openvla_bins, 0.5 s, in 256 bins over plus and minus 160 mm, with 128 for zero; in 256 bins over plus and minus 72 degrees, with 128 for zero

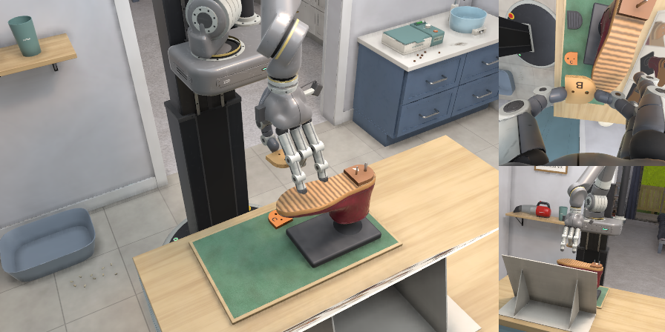R 76 -21 1058, 6 78 63, 55 50 -67, 45, tips 0 -37 160, 30 98 174, 0 31 160, -30 103 173. Camera 909, -5 -77 -63

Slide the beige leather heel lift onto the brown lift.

210 117 126 123 60 73 51 128 128 128 128 128 128 128 128 128 128 124 130
